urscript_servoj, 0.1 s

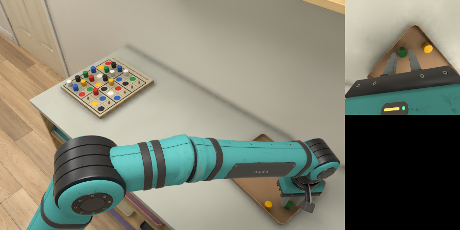R joints 11 26 84 0 69 -78, 880 -163 35, 0 1 -100, -92 40 0, 30. Camera 364 -394 886, 31 61 -73, 89 -45 0
servoj([0.1977, 0.4572, 1.4713, 0.0049, 1.2122, -1.3557])
rq_move(186)

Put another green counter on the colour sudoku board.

servoj([0.1980, 0.4630, 1.4857, 0.0050, 1.1915, -1.3562])
